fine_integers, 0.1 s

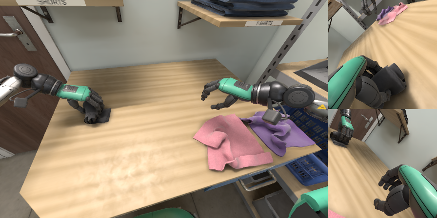R 456 -262 923, 35 26 -90, 72 54 44, 30, tips 15 24 124, 21 70 125, 4 69 125, -13 71 122, -28 72 109. L 569 185 829, -1 -21 -98, 5 98 -21, 32, tips 15 -24 124, 21 -71 126, 4 -71 125, -13 -66 122, -28 -68 109. Base. Head -12 36. Camera 169 -18 1232, 66 -17 -73, -20 -98 4
45634,-26166,92284,12804,25751,5918,3047,1468,2408,12404,2129,6968,12526,385,6941,12488,-1268,7058,12154,-2796,7246,10930,56890,18514,82923,-853,-31225,3247,3218,1527,-2376,12372,2057,-7103,12581,411,-7084,12497,-1259,-6634,12170,-2763,-6827,10907,0,0,0,-2105,6295

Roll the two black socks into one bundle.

45637,-26181,92282,12805,25750,5921,3067,1481,2382,12406,2124,6895,12522,389,6922,12484,-1265,7064,12151,-2791,7265,10930,56858,18332,83064,-862,-31355,2151,3223,1533,-2340,12446,2060,-7064,12582,411,-7084,12598,-1260,-6609,12169,-2757,-6811,10905,-8,-19,1,-2102,6287
